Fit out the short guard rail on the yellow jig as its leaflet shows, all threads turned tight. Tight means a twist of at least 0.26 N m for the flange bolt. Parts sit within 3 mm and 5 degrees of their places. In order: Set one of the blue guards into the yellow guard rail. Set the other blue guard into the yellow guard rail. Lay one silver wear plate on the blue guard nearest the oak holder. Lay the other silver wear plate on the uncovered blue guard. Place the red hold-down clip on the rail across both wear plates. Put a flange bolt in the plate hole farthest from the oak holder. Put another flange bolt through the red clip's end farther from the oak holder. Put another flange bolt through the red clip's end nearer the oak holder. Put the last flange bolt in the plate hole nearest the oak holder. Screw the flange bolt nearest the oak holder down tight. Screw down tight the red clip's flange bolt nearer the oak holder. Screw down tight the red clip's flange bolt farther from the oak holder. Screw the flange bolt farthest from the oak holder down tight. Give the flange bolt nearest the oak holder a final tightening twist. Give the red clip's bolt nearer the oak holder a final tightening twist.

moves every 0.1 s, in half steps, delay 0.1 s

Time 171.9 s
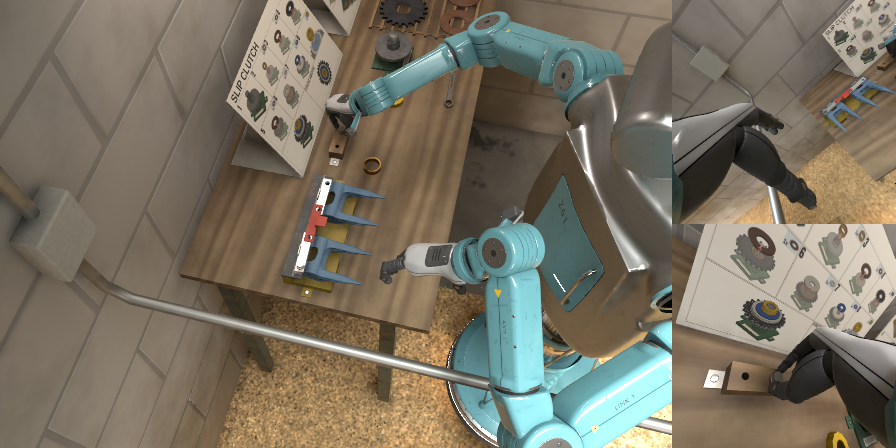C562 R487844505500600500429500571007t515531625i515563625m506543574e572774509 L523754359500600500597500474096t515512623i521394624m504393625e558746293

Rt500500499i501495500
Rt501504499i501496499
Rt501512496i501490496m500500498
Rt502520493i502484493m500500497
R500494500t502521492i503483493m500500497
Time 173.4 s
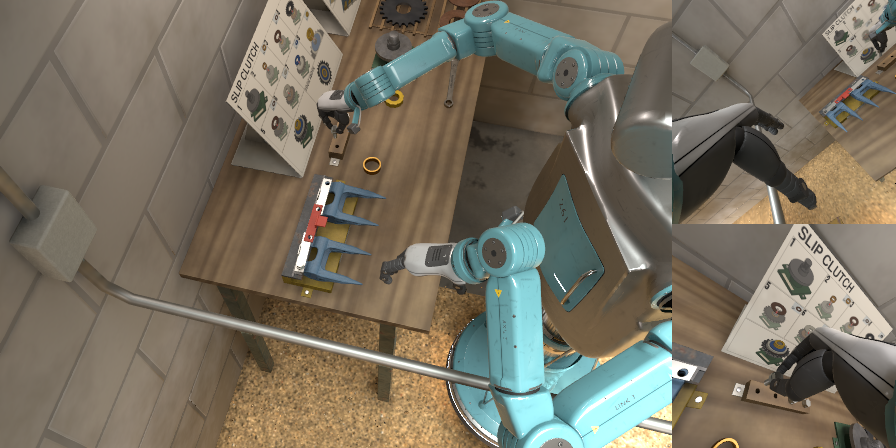C562 R483823488500600500416500554002t515535624i516559625m506544565e568769510 L524754359500600500597500474096t515512623i521394624m504393625e558746292

R477500391500462500500m500501498
R477500391500462500500
R477500391500462500500
R477500391498462501500
R477502391498462501500e460512448
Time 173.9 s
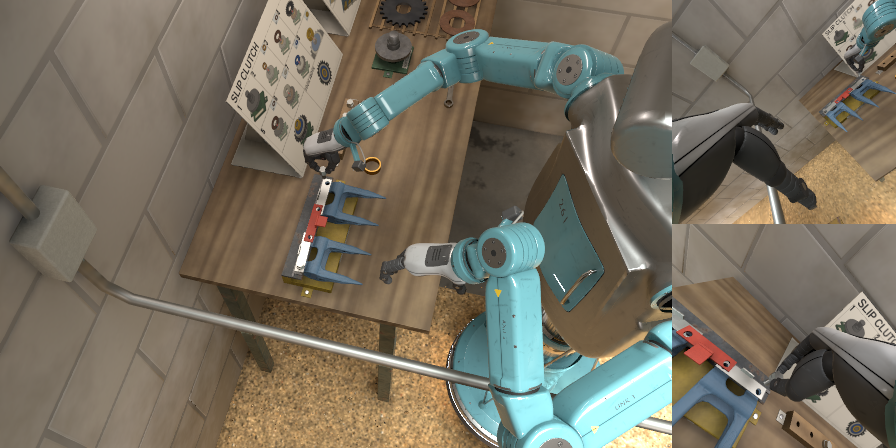C562 R476823458500600501402500521002t515535624i516559625m506545563e558777498 L523754359500600500597500474096t515512623i521394624m504393625e558746293

R477500393500464500500e459508447
R477500398500466500500e461506443
R482506413500470500500
R487518435498478501500
R492526460498486501500
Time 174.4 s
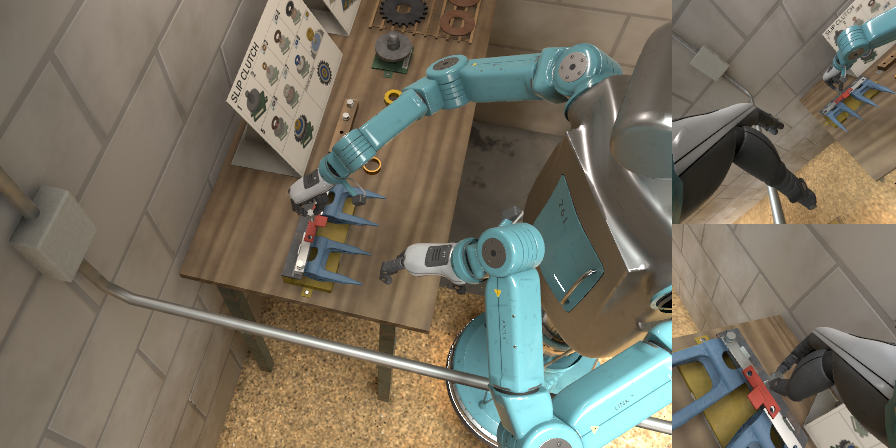C562 R469824431501600501401501489002t515535624i516559625m506545562e547779483 L523754359500600500597500474096t515512623i521394624m504393625e558746293

R497526484
R500518496
hold
hold
hold
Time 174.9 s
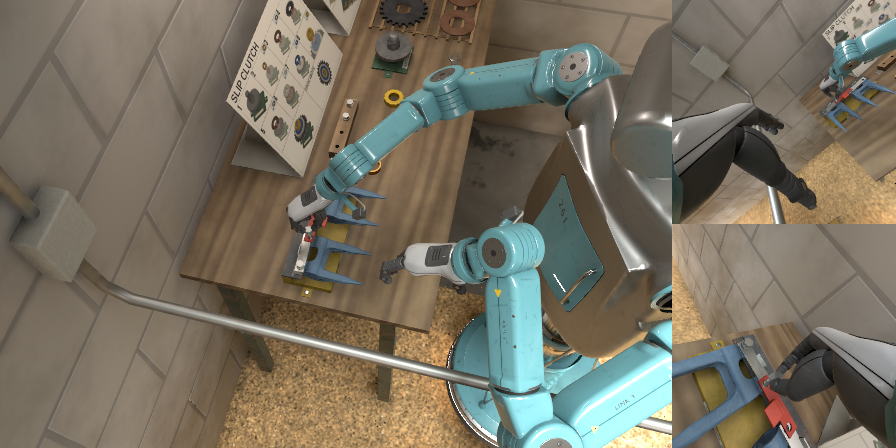C562 R468829425500600500402500483002t515535624i516559625m506545562e546781479 L523754359500600500597500474096t515512623i521394624m504393625e558746293

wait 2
R499500503
R499504503
R499506503
R498508501
R498506501
